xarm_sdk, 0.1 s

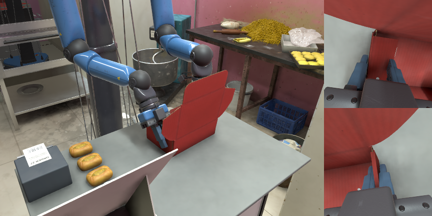R 576 -93 71, 62 3 -78, 5 -100 0, 10. L 542 99 92, 17 -6 -98, 4 -100 7, 40. Base. Camera 1125 -506 604, -70 51 -50, 59 81 0
right.set_servo_cartesian([576.2, -93.3, 71.1, -180.0, -38.4, 3.1])
right.set_gripper_position(90)
left.set_servo_cartesian([542.0, 98.5, 91.8, 175.9, -9.7, 3.1])
left.set_gripper_position(361)
base.move(0.0, 0.0, 0.0)

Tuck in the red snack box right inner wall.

right.set_servo_cartesian([576.4, -93.2, 61.9, -179.9, -37.9, 2.5])
right.set_gripper_position(67)
left.set_servo_cartesian([542.0, 98.5, 91.5, 176.1, -9.7, 3.1])
left.set_gripper_position(358)
base.move(0.0, 0.1, 0.0)
